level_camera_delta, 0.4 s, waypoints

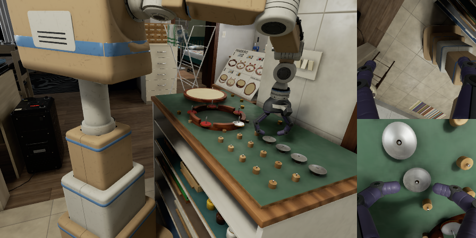R 352 365 713, 0 100 0, -100 0 2, 45, tips 0 -31 130, 0 31 131. L -464 46 1189, 0 100 0, 88 0 -47, 126, tips 0 75 146, 0 -74 147. Base. Camera 1290, 1 40 92, 100 -3 0

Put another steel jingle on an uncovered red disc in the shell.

R499519501500500500501t500501500i500500500 L500500500 B500500500
